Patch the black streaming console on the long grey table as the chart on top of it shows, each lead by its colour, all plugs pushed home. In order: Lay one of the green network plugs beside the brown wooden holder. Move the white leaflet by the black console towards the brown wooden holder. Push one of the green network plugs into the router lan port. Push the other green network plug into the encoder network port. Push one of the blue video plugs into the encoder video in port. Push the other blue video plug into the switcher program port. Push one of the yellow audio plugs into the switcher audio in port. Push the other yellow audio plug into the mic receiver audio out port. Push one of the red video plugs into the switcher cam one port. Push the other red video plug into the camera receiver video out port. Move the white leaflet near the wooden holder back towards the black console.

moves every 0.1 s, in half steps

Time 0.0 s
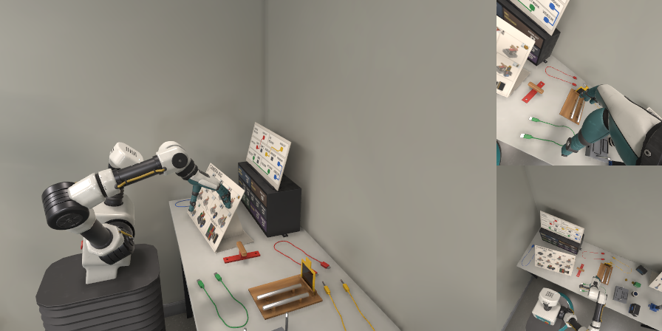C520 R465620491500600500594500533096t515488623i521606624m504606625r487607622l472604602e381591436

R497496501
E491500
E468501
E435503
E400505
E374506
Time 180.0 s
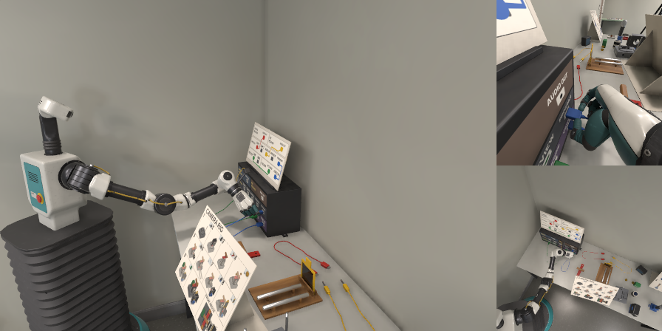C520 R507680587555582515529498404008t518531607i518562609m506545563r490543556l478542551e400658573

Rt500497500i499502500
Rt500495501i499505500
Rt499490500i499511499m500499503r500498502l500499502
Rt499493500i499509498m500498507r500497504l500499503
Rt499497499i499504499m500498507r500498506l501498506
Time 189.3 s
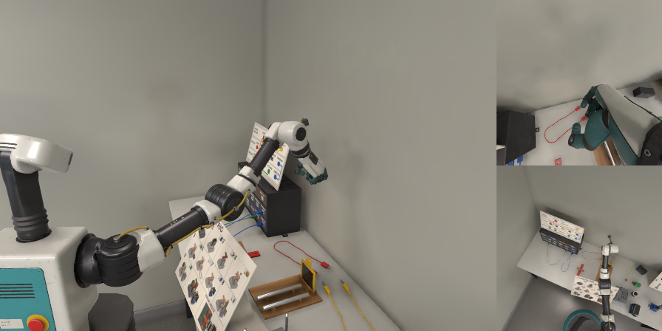C520 R553611523485585551592532475020t517522606i517572608m506543575r490540566l479539559e479608470

B450475525
B449475526
B448474526
B447474527
B449474526
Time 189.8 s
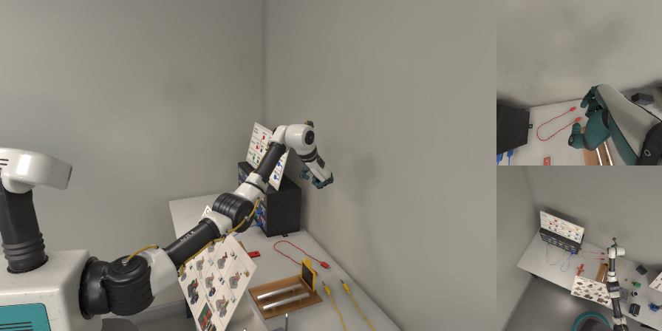C520 R555611513480585549593532484020t517522606i517572608m506543575r490540566l479539559e487608453

B449475526
B450475525
B452476524
B454477523
B455478523
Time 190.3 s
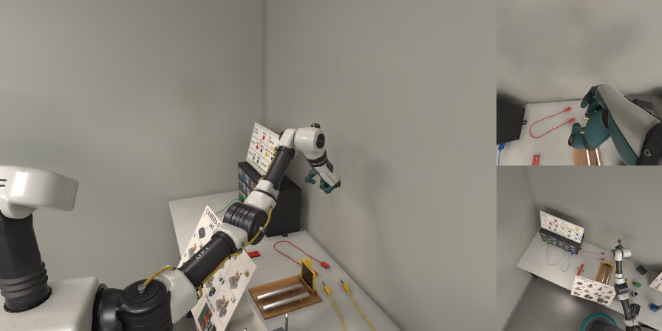C520 R558611503476585547595532492020t517522606i517572608m506543575r490540566l479539559e496607438

B458480521
B461481520
B464482518
B468484516
B472486514
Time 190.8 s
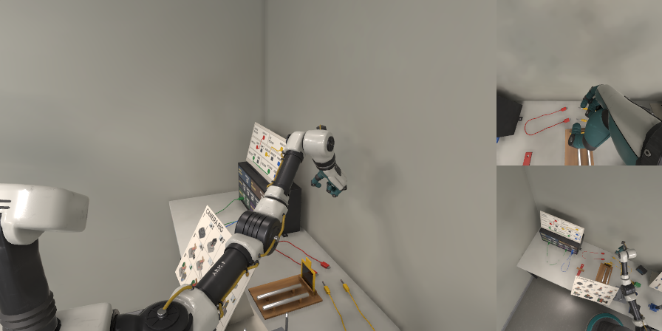C520 R562611496472584546595532499020t517522606i517572608m506543575r490540566l479539559e504608427

B475488512
B479490510
B484493508
B489495506
B493497504
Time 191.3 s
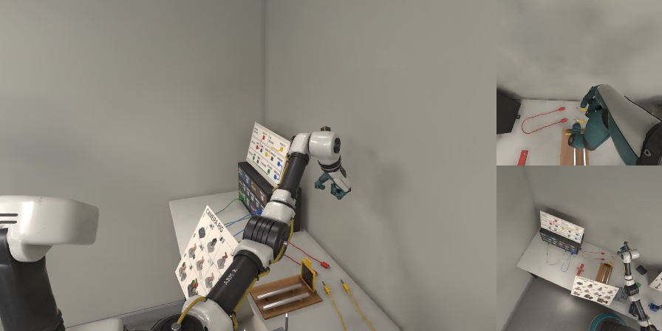C520 R563610493471584545595532502020t517522606i517572608m506543575r490540566l479539559e508608421

hold
hold
hold
hold
hold
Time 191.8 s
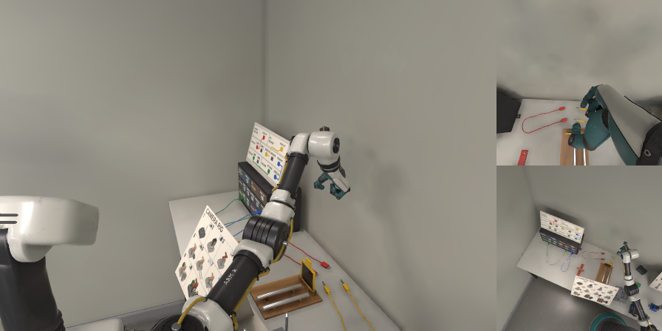C520 R563611493471585544595532502020t517522606i517572608m506543575r490540566l479539559e508608421

hold
E490500
E465499
E432499
E399498
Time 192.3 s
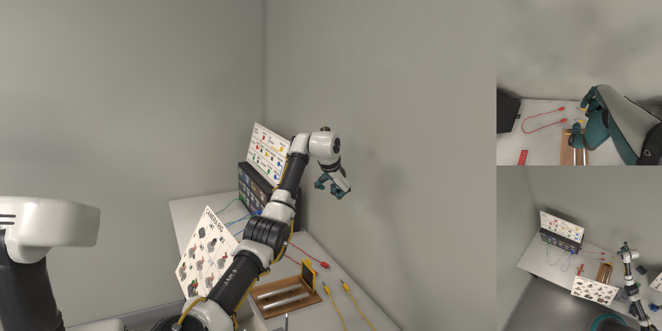C520 R563611493471585545595532502020t517522606i517572608m506543575r490540566l479539559e508608421

E379498
E375498
E390498
E421499
hold
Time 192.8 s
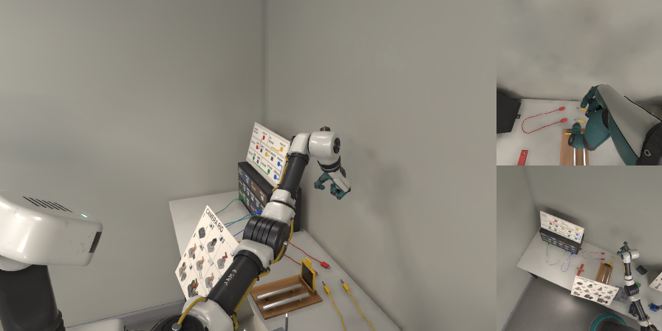C520 R563611493471585545595532502020t517522606i517572608m506543575r490540566l479539559e508608421

hold
hold
hold
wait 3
Rt500500501i499501502
Rt501495508i498507510
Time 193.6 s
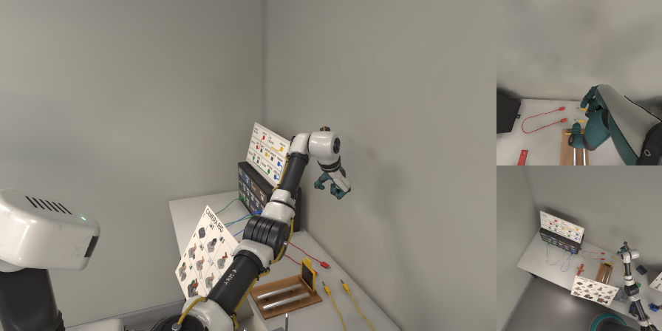C520 R563611493471585545595532502021t517522607i517572608m506543575r490540566l479539559e508608421

Rt501483516i498520516
Rt501473515i499526513
Rt501472507i501520505
Rt498484501i501510500
Rt497494499i500505499
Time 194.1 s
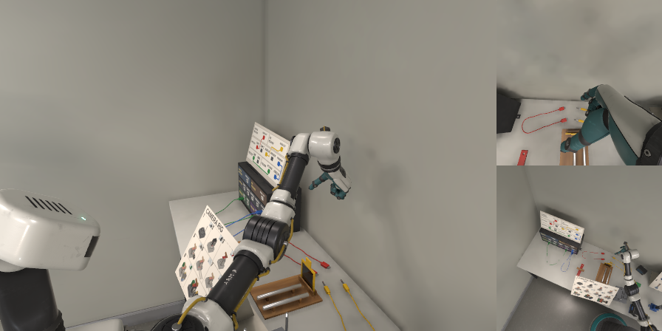C520 R563611493471585545595532502068t518490624i515602624m506543575r490540566l479539559e508608421

Rt497498499i500503499
hold
hold
hold
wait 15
R503506500501502499500t500515502i500484502
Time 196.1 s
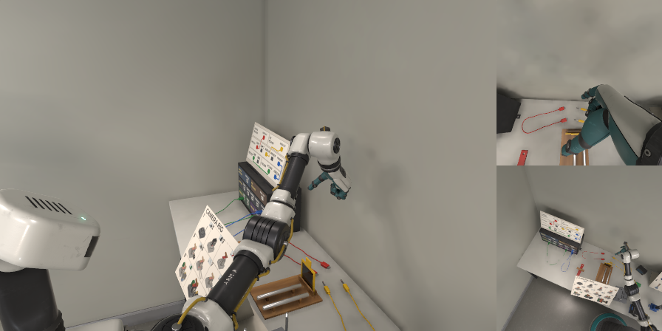C520 R563611493471585545595532502071t515488623i515605624m506543575r490540566l479539559e508608421

R511518503504506496500t500518502i500482502
R521534507508510492500t500515501i500485501
R531548511513512490500t500511500i500488500
R535558513516514487500t500512500i500489500
R537562511518514484500t500513500i500489500
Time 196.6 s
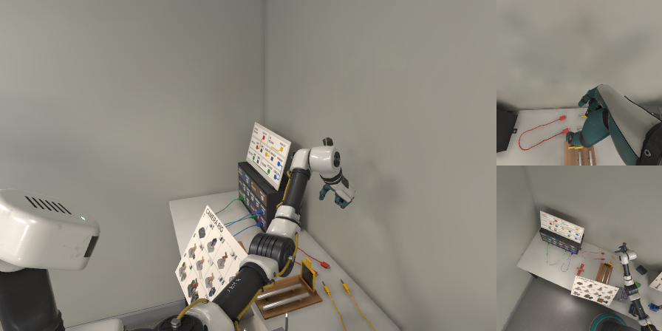C520 R570621496481582553597525496036t515511625i515580626m506543575r490540566l479539559e513621419

R530560510518510484500t500511500i500495500
R523558508518506484500i500495500
R516562504513502484500t500502500i500496500
R514574503508498483500t500502499i500495499
R516586499504496484500t501513497i501486497m500500497r500500498l500500499
